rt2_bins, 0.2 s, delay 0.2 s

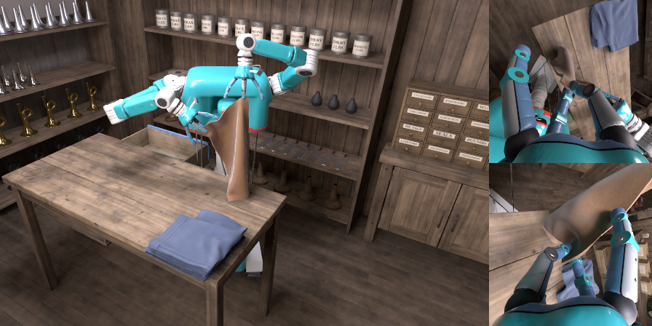R 399 -112 1116, 7 75 -66, 99 1 11, 0, tips 0 -7 126, 76 0 122, 0 4 127, -75 0 122. L 404 50 1267, 24 -3 -97, 96 -14 24, 0, tips 0 5 125, 75 0 122, 0 -3 127, -75 0 122. Base. Camera 1809 -88 1774, -86 9 -50, 9 100 3

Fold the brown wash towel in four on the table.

0 132 125 147 110 125 120 255 128 128 128 128 128 128 128 128 128 128 128 128 132 133 135 128 126 131 255 128 128 128 128 128 128 128 128 128 128 128 128 128 128 128
